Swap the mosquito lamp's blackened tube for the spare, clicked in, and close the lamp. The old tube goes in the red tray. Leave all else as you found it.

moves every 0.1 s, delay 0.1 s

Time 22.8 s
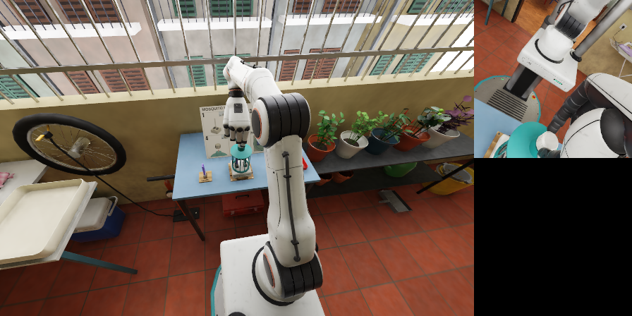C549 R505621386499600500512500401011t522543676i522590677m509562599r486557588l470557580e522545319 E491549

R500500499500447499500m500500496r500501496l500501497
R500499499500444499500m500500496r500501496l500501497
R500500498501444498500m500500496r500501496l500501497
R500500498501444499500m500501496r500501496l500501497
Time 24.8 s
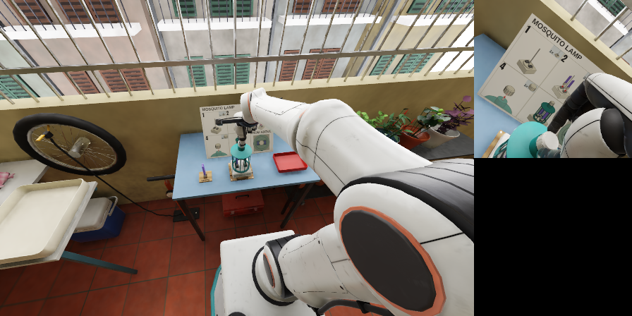C549 R504622386501600500482501598012t522544676i522590677m509564589r486560580l469560572e536526259 E491549

R501501500500481502500
R502501500500480502500
R502501500500479501500
R501501500500479501500
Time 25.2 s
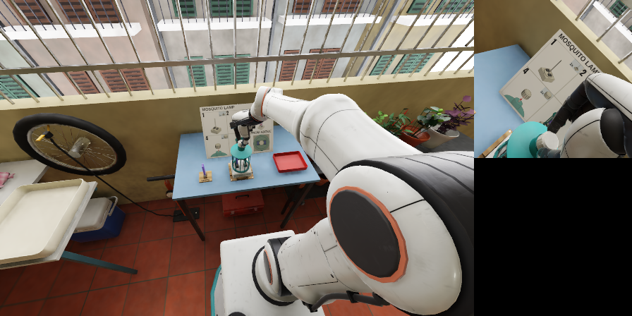C549 R504621386501600500454501589012t522544676i522590677m509564589r486560580l469560572e535526261 E491549

R501500501500479501500
R501501501500477501500
R501501500500472501500
R501501500499468501500
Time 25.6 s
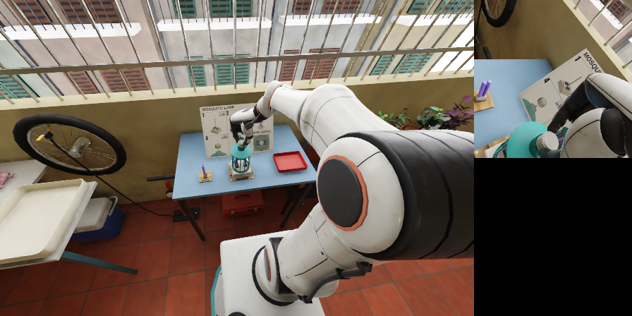C549 R504621386501600501426500567012t522544676i522590677m509564589r486560580l469560572e534526268 E491549

R501501501499466501500
R501501501499461501500
R501501500498457500500
R500501501498454500500
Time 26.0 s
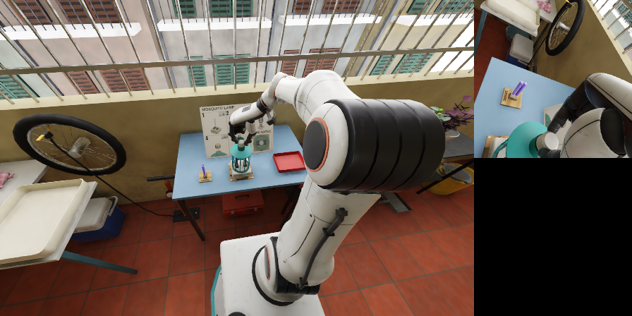C549 R504621386500600502402500518012t522544676i522590677m509564589r486560580l469560572e535528283 E491549

R500501501498452500500
R500501501498458500500
R500501500497476500500
hold
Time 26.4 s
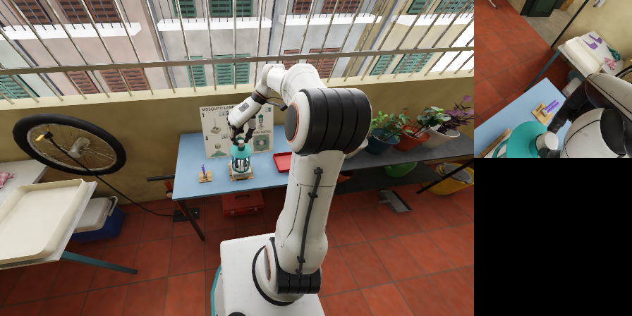C549 R505621386500600502410501455012t522544676i522590677m509564589r486560580l469560572e534534302 E491549

hold
Rt500522493m500500499r500501499
R500500500500500500500t499514496i502486496
R500499499t500503499i501497499m500500501r499500500
R500497499500502500500t500499500i500501500m500500501r500499500
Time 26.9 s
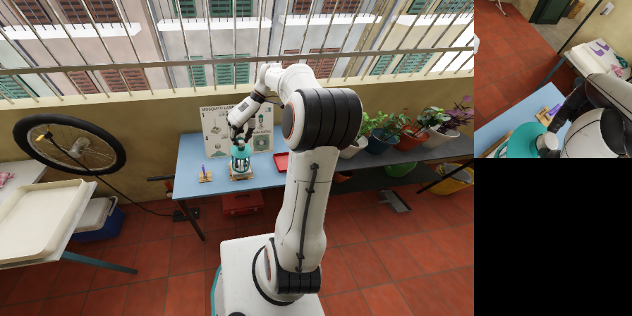C549 R505621386500600500412500453012t522544676i522590677m509564589r486561579l469560572e534535306 E491549

R500497500500507500500t500499500i500501500
R500498499500516500500t500499500i500502500
R501498498500531500500t500498500i500502500
R501499498501544501500t500493500i500506500m500500503r500499502l500499502
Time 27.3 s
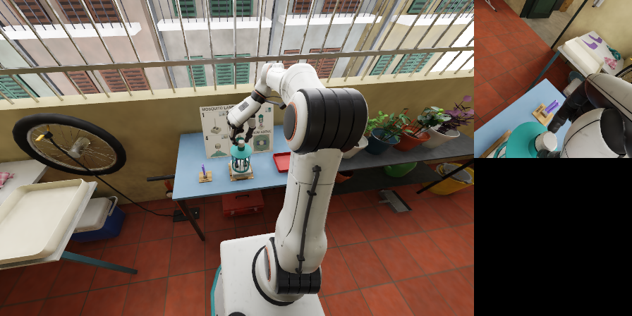C549 R504621386500600499407500464016t522541676i522593678m509564590r486560579l469560572e534534303 E491549

R501498498502548501500t500493500i500506500m500499508r500499505l501496504
R501498498502546500500i500504500m500499508r500499505l500498506
R500498499502543500500m499500508r500499509l502497505
R500499499503537501500m499499507r500499507l501499507
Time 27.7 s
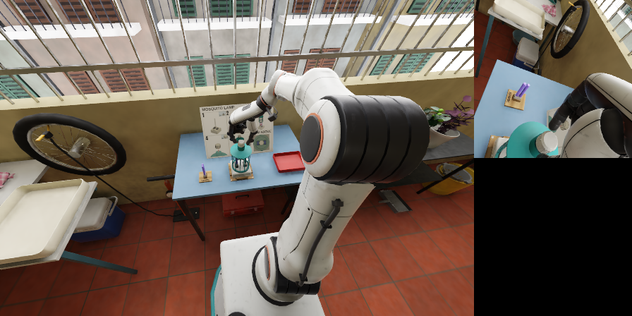C549 R505621386501600498405501530025t521534676i522599678m509563597r486558584l469557576e535528284 E491549

R500498499503532500500m500498505r500499506l501499506
R500498498502530500500m500500503
R500499498502527500500m500501502r500500503
R500499499502523499500m500501502
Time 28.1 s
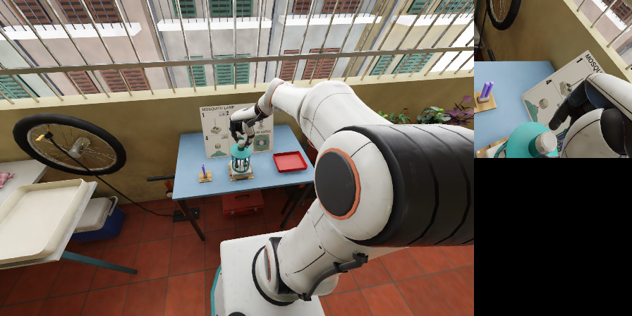C549 R504621386500600498432501573025t521534676i522599678m509561603r486557592l470555584e534526268 E491549

R500499499501521499500
R500499499501520500500
R500499499501519500500
R500499500501519499500
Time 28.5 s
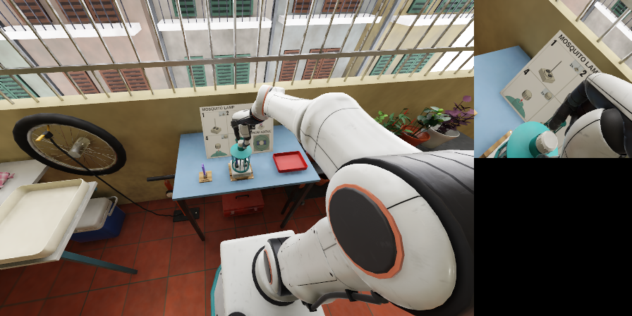C549 R504621386499600499460501592026t521534676i522599678m509562605r486557594l470555584e535526261 E491549

R500500500501520499500
R500499500501520499500
R500499499500519499500
R500500499500519499500
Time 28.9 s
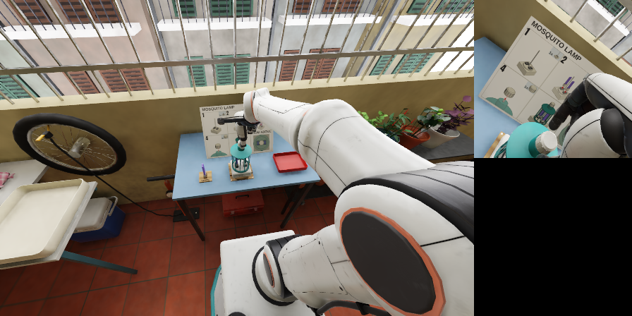C549 R504621386499600500489500599026t521534676i522599678m509562605r486557594l470555584e536526258 E491549

R500500500500520499500
R500499500500521499500
R500499500500526499500
R501500500500532499500
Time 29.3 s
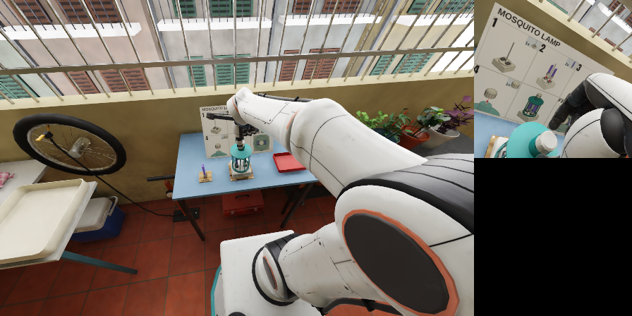C549 R504621386499600500520500598026t521534676i522599678m509562605r486557594l470555584e537526260 E491549

R501500500500535499500
R500500501499540499500
R500500500499545499500
R500501500499550499500
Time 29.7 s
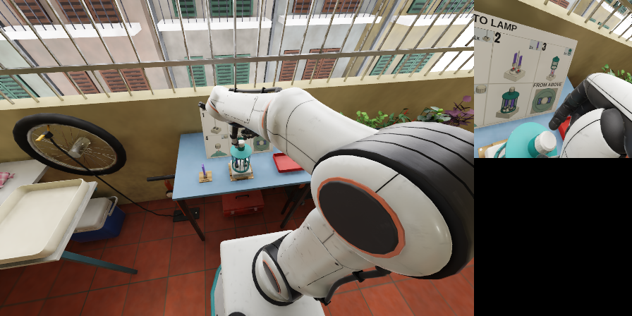C549 R505620386499600501573500568026t521534676i522599678m509562605r486557594l470555584e530526275 E491549

R501501500498551499500
R501501500498553500500
R501501500498555500500
R502502499498556500500
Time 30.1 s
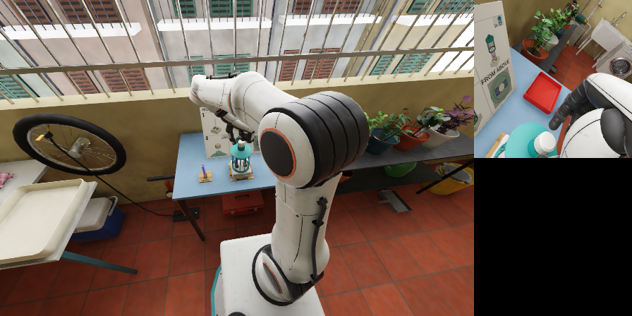C549 R505620386499600502600501506026t521534676i522599678m509562605r486557594l470555584e521530290 E491549

R502502499498558500500
R501502499498558501500
R501501499498557501500
R502501499499555501500
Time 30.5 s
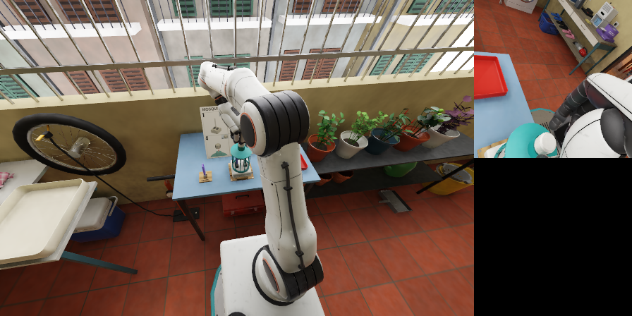C549 R505620386500600502569501428026t521534676i522599678m509562605r486557594l470555584e517540311 E491549

R502501499499550502500
R502500498499545502500
R501499499500533502500
R501499499500516502500
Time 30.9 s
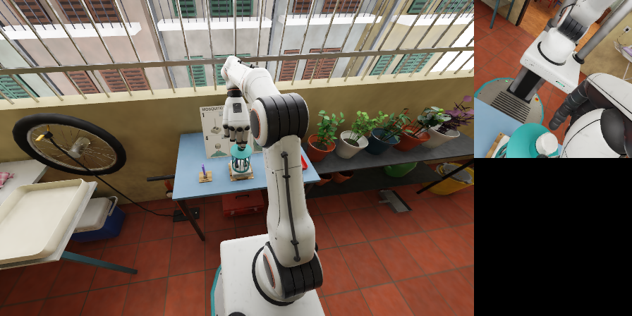C549 R505621386501600500500500400026t521534676i522599678m509562605r486557594l470555584e522545319 E491549

hold
hold
hold
R500500499t500505500i499496500
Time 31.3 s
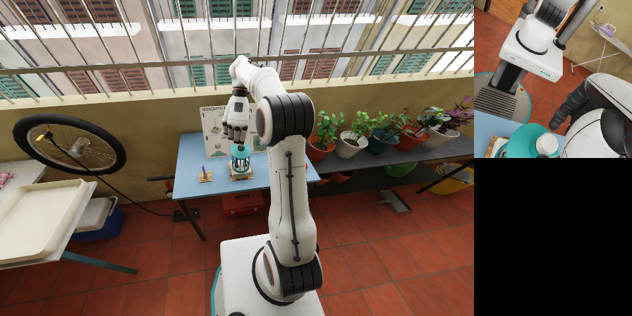C549 R505621386500600500486500401026t521534676i522599678m509562605r486557594l470555584e524544319 E491549

R500500500t500511500i500491500
R500500500t500511500i500490500
Rt500501500i500497500
R501500499500499500500t500502499i500498499m500500499r500500499
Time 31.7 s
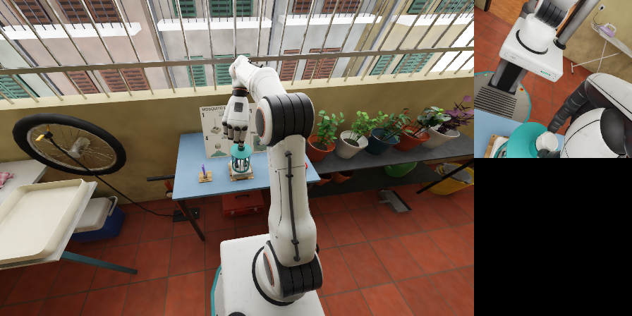C549 R505621386500600500486500401014t522542677i522592678m509562605r486557594l470555584e524545319 E491549

R501500499500496500500t501508497i501493497m500500496r500500496l501501497
R500499499500487500500t501513496i502488496m500499495l501501496
R500499499500477500500m500500495r500500496
R500499499501464500500m500500495r500500496l501501496
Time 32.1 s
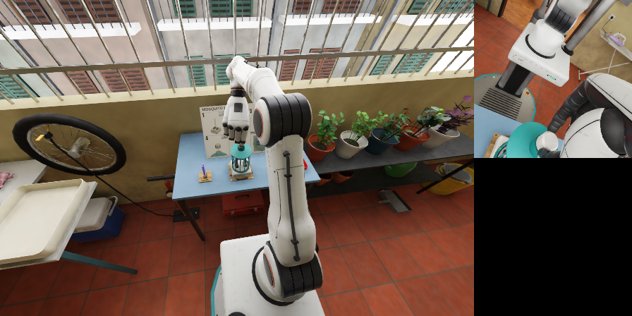C549 R505621386499600500500500400012t522543676i522591677m509562601r486557590l470556581e523545320 E491549

R500499499501454499500m500500496r500500496
R500499498500447499500m500500496r500501496l500501497
R500499499500445499500i501489498m500500496r500501496l500501497
R500499499500444498500m500500496r499501496l500501497
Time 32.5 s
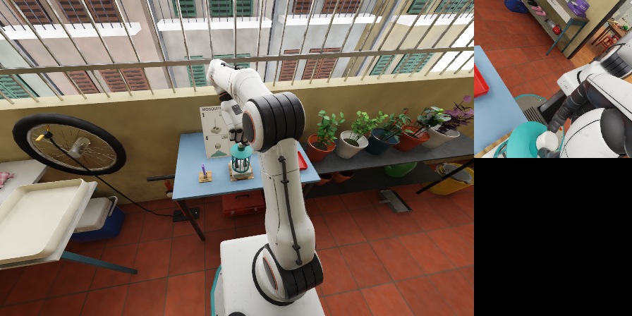C549 R505621386498600500565501424012t522543675i522591677m509562595r486558585l470558577e517542314 E491549

R500499499501444498500t500512497m500500496r499501496l500501497
R500499499501443499500
R500499498501444500500m500501497r500502498l500501498
R500499498501445500500
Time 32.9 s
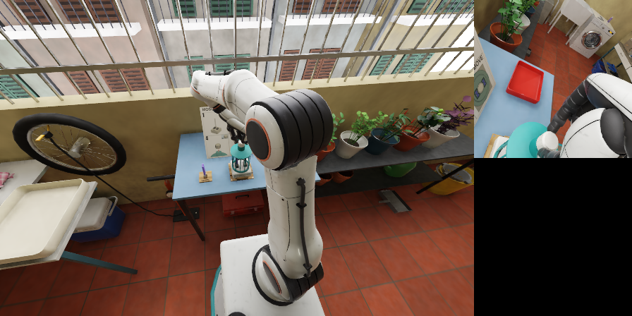C549 R505621387500600499600500499012t522543676i522590677m510562591r486559581l469559573e518533297 E491549

R500499498501448500500
R500499498501449500500m500501499r499502499
R500500498502450501500
R501500498502455501500
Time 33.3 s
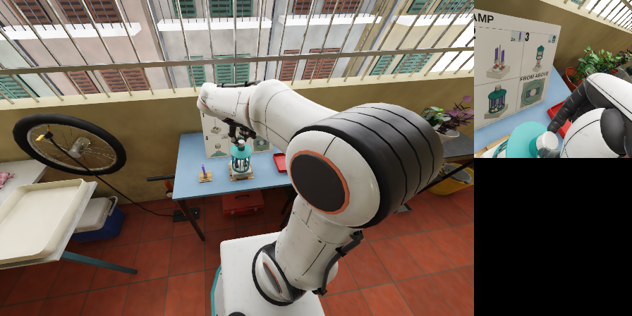C549 R504621387501600498571501571013t522543676i522590677m510564589r486561580l469560572e529527276 E491549

R501499498502464501500
R501500499501470501500
R501500499501473502500
R501500499501474502500
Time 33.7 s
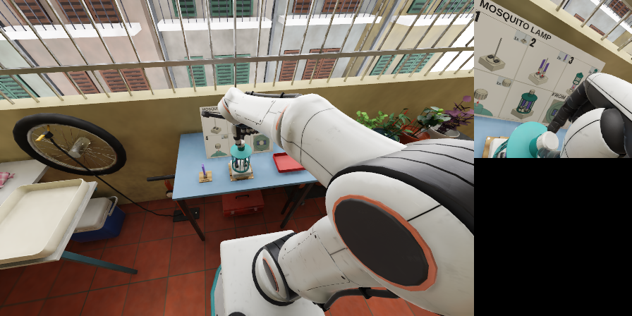C549 R504622387501600499524501597013t522543676i522590677m510564589r485561580l469560572e536526263 E491549

R501500499501477501500
R501500500501480501500
R502500500500481501500
R502500500500481501500
